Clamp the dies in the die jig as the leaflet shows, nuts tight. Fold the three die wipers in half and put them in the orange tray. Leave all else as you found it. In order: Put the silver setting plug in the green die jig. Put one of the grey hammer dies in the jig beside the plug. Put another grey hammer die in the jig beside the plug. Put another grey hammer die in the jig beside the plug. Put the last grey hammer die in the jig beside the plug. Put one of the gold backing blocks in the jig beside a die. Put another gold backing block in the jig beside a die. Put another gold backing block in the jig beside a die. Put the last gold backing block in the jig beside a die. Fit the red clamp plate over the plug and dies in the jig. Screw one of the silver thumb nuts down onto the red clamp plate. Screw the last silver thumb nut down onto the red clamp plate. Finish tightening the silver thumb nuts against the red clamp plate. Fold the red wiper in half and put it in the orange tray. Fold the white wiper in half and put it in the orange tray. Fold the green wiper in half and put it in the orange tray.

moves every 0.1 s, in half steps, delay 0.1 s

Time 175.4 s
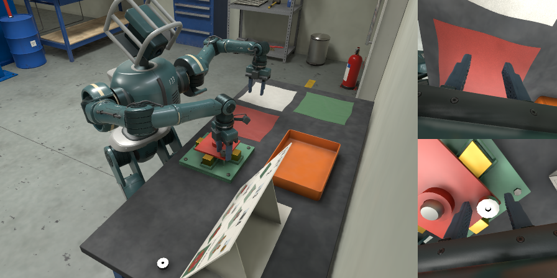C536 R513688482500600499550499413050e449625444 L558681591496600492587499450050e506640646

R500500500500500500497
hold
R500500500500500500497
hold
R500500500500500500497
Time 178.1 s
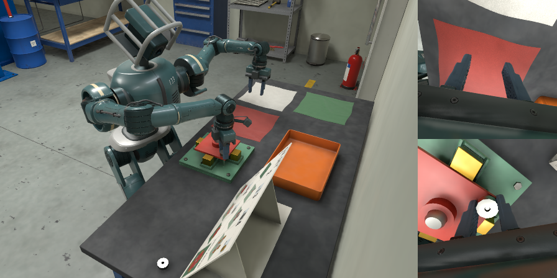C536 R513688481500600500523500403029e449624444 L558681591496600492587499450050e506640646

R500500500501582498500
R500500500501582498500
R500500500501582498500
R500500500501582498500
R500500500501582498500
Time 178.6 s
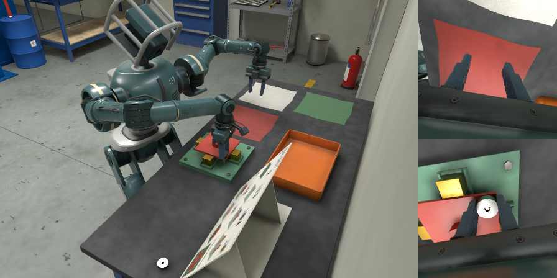C536 R513688481501600499451500413029e448620446 L558681591496600492587499450050e506640646

R500500500501582498500
R500500500501584498500
R500500500501582498500
R500500500500582497500
R500500500500582497500
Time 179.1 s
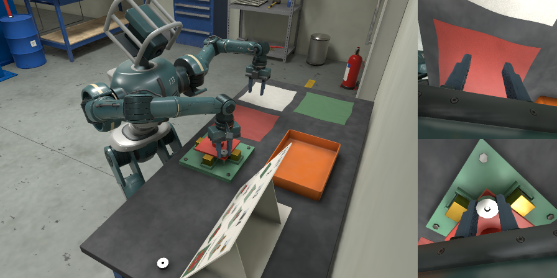C536 R513688482500600499403500477029e448615448 L558681591496600492587499450050e506640646

R500500500501582498500
R500500500500490500500
hold
hold
hold
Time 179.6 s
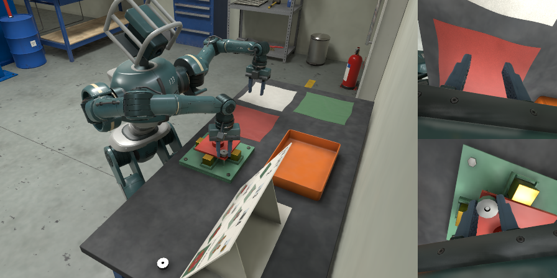C536 R513688481500600499400500494029e448615449 L558681591496600492587499450050e506640646

hold
R500500500500500500540
R500500500500500500540
R500500500500500500537
hold
hold
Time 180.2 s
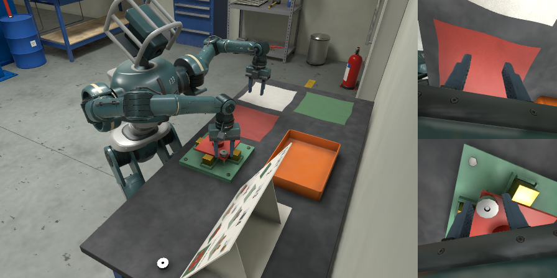C536 R513688481500600499400500494051e448615449 L558681591496600492587499450050e506640646

hold
hold
hold
hold
R500500500500478500500
R500500500499436502500
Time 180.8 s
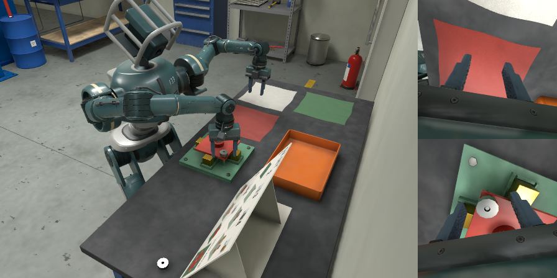C536 R513688481500600499400500493070e448615449 L558681591496600492587499450050e506640646

R500500500499400502500
R500500500499388502500
R500502500500386503500
R502500501500406503500
R502500501499450502500
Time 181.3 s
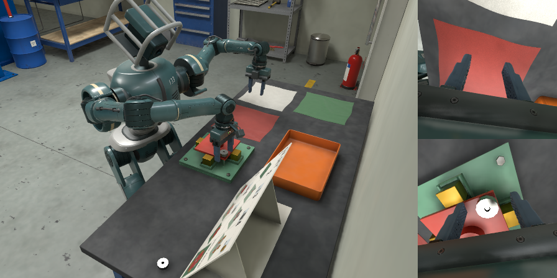C536 R513688481500600499443499418070e448620446 L558681591496600492587499450050e506640646

R500500500500484500500
R497502500500498500500
hold
hold
R500500500500500500497
hold
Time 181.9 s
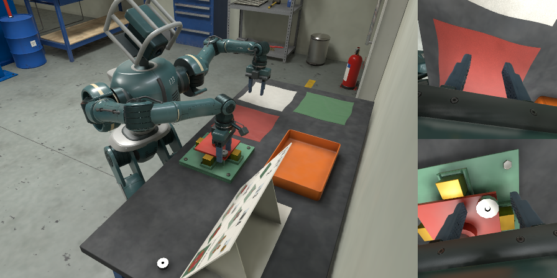C536 R513688482501600499455499411070e448621445 L558681591496600492587499450050e506640646

R500500500500500500497
R500500500500500500497
hold
R500500500500500500497
hold
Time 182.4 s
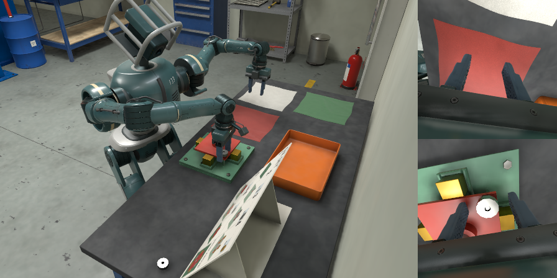C536 R513688482501600499455500411064e448621445 L558681591496600492587499450050e506640646

R500500500500500500497
hold
R500500500500500500497
hold
R500500500500500500497
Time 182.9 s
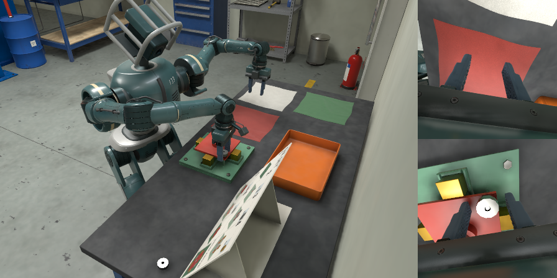C536 R513688482501600499455500411055e448621445 L558681591496600492587499450050e506640646

hold
R500500500500500500497
hold
R500500500500500500497
hold
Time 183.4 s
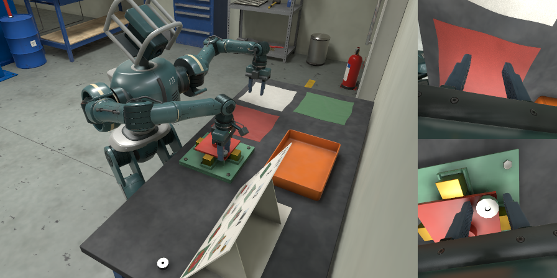C536 R513688482501600499455500411046e448621445 L558681591496600492587499450050e506640646

R500500500500500500497
hold
R500500500500500500497
hold
R500500500500500500497
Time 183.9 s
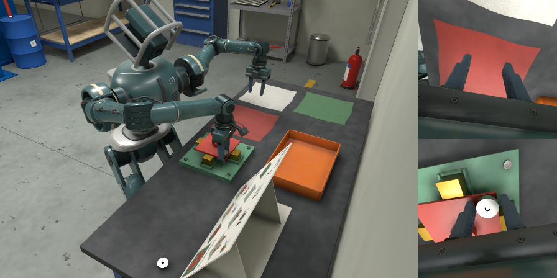C536 R513688482501600499455500411040e448621445 L558681591496600492587499450050e506640646

hold
R500500500500500500497
hold
R500500500500500500497
hold
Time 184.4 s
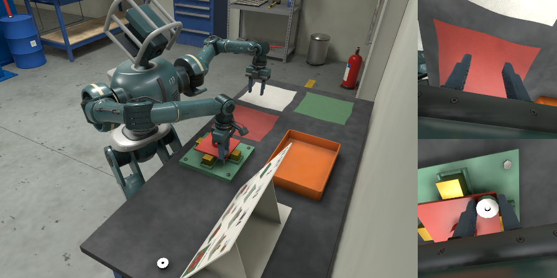C536 R513688481501600499455500411032e448621445 L558681591496600492587499450050e506640646

R500500500500500500497
hold
R500500500500500500497
R500500500500500500497
R500500500500500500497
hold
R500500500500500500497
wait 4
R500500500500504500500
R500500500500512500500
R500500500500520500500
R500500500500522500500
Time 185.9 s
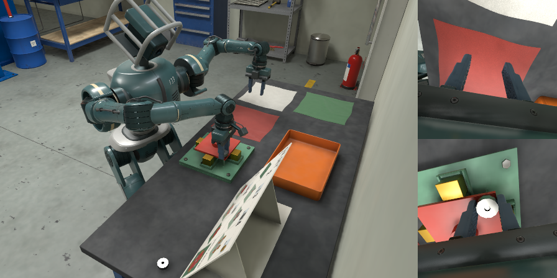C536 R513688481501600499450500413031e448621445 L558681591496600492587499450050e506640646

R500500500500522500500
R500500500500522500500
R500500500500524500500
R500500500500524500500
R500500500500522500500
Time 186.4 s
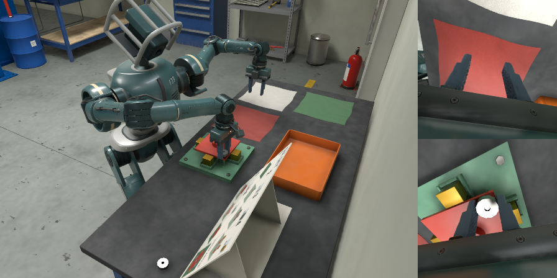C536 R513688482500600499431499427031e449620446 L558681591496600492587499450050e506640646

R500500500498522499500
R500500500498522499500
R500500500501522498500
R500500500501522498500
R500500500500522500500
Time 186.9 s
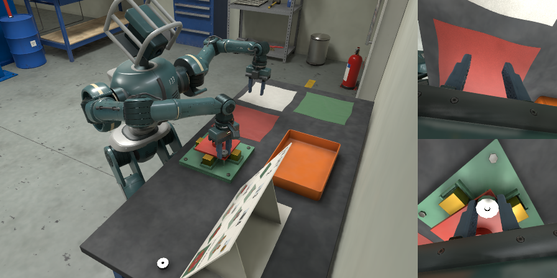C536 R513688482501600499419500441031e448619446 L558681591496600492587499450050e506640646

R500500500500522500500
R500500500500522500500
R500500500500522500497
R500500500500522500500
R500500500500522500500
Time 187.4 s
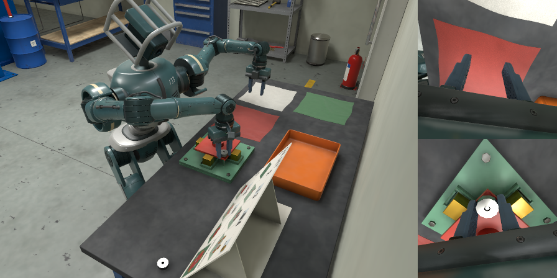C536 R513688482500600499409500458031e449618447 L558681591496600492587499450050e506640646

R500500500500522500500
R500500500501522498500
R500500500501522498497
R500500500500522500500
R500500500500522500500
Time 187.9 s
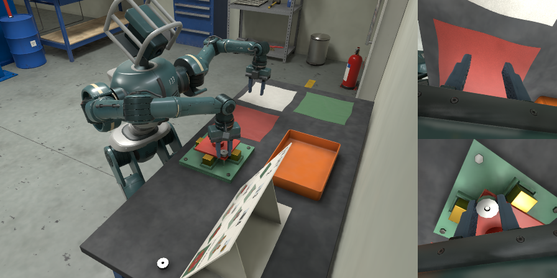C536 R513688482500600499402500479031e448617448 L558681591496600492587499450050e506640646

R500500500500518500500
R500500500500510500500
hold
R500500500500500500497
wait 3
R500500500500514500500
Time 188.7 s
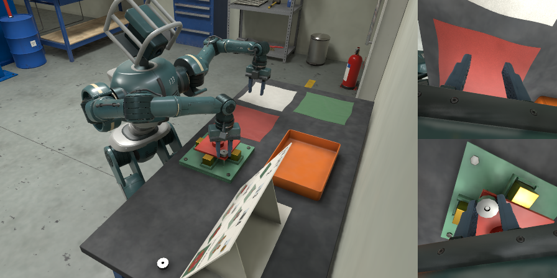C536 R513688482500600499401500487031e449616448 L558681591496600492587499450050e506640646

R500500500500540500500
R500500500501562498500
R500500500500570497500
R502500501500572497500
R502500501501572498500
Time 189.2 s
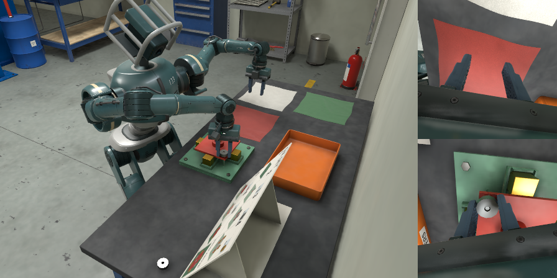C536 R513688482500600498405500532031e449613450 L558681591496600492587499450050e506640646

R500500500501572498497
R500500500500568497497
R500500500498554499500
R500500500500536500497
R500500500500526500497
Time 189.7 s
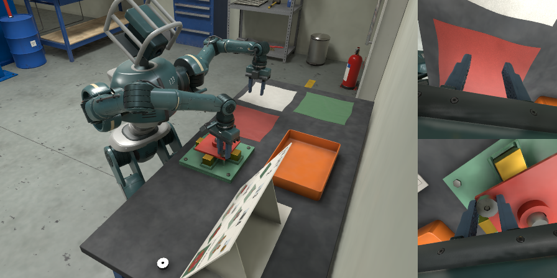C536 R513688482499600499435501576029e449610452 L558681591496600492587499450050e506640646

R501500498500524497497
R501500498500518497500
R501500498498510499500
hold
hold
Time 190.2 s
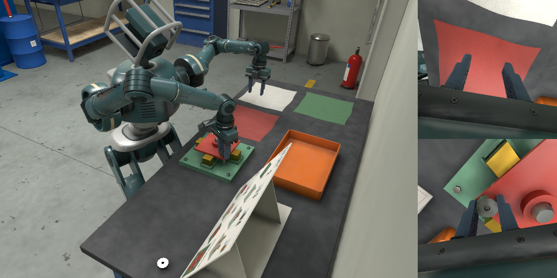C536 R513689482500600499450501587029e449603459 L558681591496600492587499450050e506640646

hold
R500500500500500500540
R500500500500500500540
R500500500500500500540
hold
